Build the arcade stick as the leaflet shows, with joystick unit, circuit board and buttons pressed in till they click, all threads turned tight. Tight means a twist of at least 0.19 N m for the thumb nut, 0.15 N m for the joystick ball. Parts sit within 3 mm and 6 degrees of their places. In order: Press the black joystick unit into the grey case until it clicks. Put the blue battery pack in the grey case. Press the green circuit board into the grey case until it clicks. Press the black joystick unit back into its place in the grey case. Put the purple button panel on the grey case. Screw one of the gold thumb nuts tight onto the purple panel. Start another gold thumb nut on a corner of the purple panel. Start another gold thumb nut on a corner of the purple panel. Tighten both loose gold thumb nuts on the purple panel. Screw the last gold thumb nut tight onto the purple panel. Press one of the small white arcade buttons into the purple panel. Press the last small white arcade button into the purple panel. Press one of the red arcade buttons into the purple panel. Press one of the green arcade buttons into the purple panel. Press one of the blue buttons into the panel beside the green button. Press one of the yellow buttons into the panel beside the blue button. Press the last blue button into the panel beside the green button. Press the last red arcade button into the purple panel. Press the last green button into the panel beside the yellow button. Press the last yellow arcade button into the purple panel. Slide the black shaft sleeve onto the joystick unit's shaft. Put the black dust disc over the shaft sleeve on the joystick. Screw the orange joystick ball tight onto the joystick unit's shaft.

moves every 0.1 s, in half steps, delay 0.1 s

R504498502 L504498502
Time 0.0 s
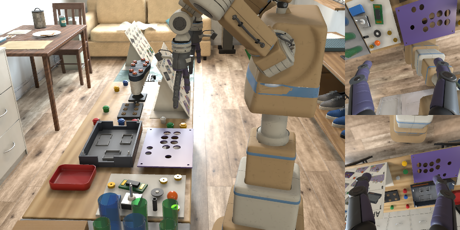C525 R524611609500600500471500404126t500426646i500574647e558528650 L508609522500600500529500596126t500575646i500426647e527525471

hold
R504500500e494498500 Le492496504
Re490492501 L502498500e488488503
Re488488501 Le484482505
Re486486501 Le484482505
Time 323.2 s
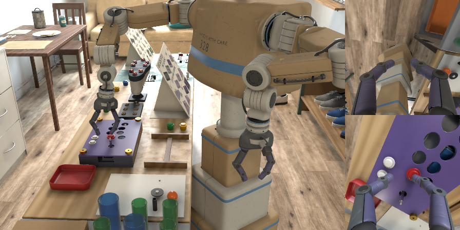C525 R433665567488599494588514545038t500473646i500527647e446566617 L555645460500600500401500483032t500524646i500476647e597557435

R500522502
Ri500502502
R498504502i500503503
R498484502i500504504
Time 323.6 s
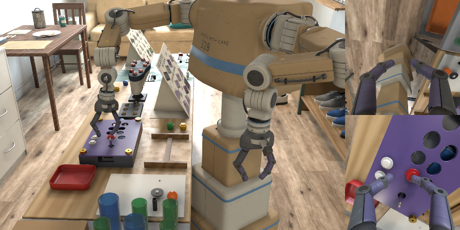C525 R433666567488599494588513545036t500473646i500525644e446567616 L556645460500600500401500483032t500524646i500476647e597557435

R500466504502500494500
R508452506509500480500
R514458507511500479500i500499500
R510478505507500488500i500498499
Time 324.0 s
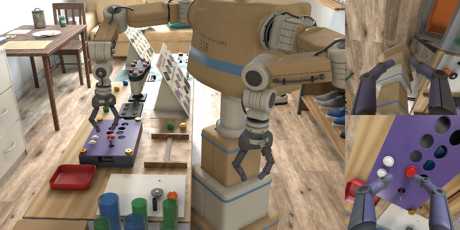C525 R433659567496600498589504545040t500473646i500529648e446564616 L555645460500600500401500483032t500524646i500476647e597557435

hold
R500498502500500498500
hold
hold
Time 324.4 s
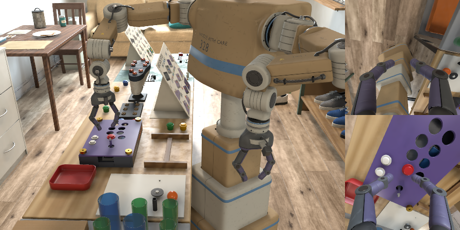C525 R434658568500600500589500545038t500473646i500527647e447562614 L555645460500600500401500483032t500524646i500476647e597557435

R499494520t500496500i500504500
R496492540
R491492560500502500500
R488492571
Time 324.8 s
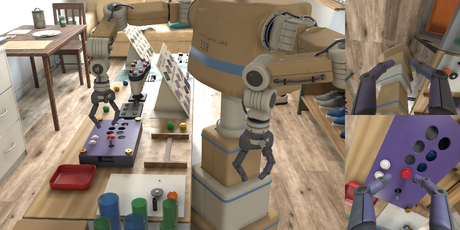C525 R433657572500600500589500545044t500469646i500530647e446562617 L555646460500600500401500483032t500524646i500476647e597557435

R485492583500502500500
R485492593e502486576
R484496601500502500500
R482498601
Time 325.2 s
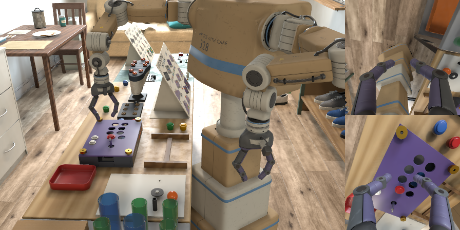C525 R430656590500600500590500544045t500469646i500531647e445560632 L555645460500600500401500483032t500524646i500476647e597557435

R482502603
R482504605500502500500
R482506605
R482508603500502500500
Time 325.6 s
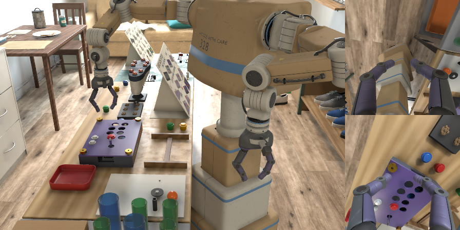C525 R426657612500600499590500543045t500469646i500531647e449559650 L555645460500600500401500483032t500524646i500476647e597556435

R482510601502502500500
R482514601502502500500
R482516601
R484518597500502500500
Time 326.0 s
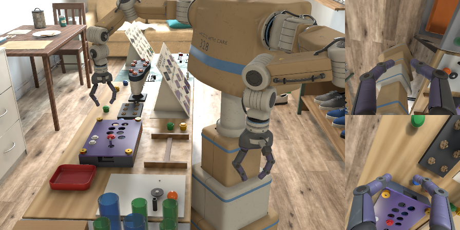C525 R422660633500600500591500542045t500469646i500531647e454560663 L555645461500600500401500483032t500524646i500476647e597556435

R487520593
R487520583500504502500
R488518571
R489514559
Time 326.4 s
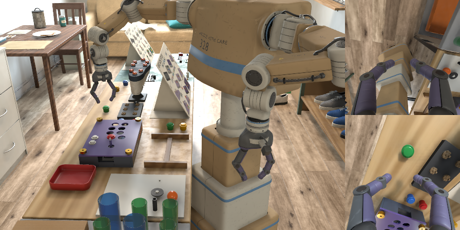C525 R418665653500600499592500540045t500469646i500531647e459563670 L555645461500600500401500483032t500524646i500476647e597556435

R493512546
R496508534
R499504520
hold
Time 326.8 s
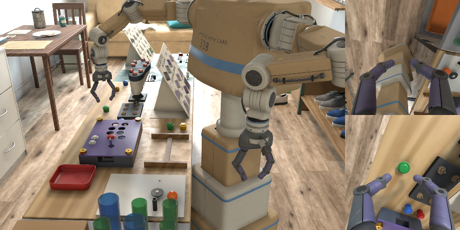C525 R416668661500600499592500540045t500469646i500531647e460564671 L555645461500600500401500483032t500524646i500476647e597556435

hold
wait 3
R504496498
R504496496
hold
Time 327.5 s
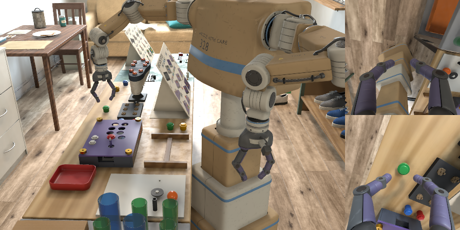C525 R417668661500600500592500540045t500469646i500531647e460565671 L555645461500600500401500483032t500524646i500476647e597556435

hold
hold
R504516502
R504534504
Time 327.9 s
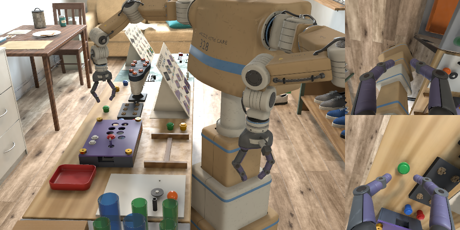C525 R417668660500600500592500540045t500469646i500531647e460564671 L555645461500600500401500483032t500524646i500476647e597556435

R504542504
R504540504
R504530504
R504516502
